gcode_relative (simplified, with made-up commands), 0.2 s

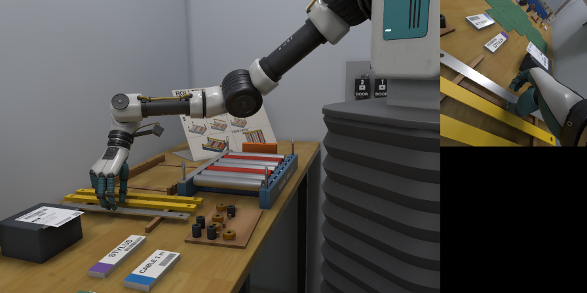R 491 -480 39, 1 1 -100, 71 70 2, 32, tips 15 23 124, 24 71 125, 7 70 125, -10 40 66, -22 39 59. Base. Camera 672 452 380, -45 -87 -22, -88 47 -4

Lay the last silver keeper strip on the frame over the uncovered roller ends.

G91 G1 X0.6 Y0.0 Z-10.9 A0.0 B0.0 C0.0 S32.3
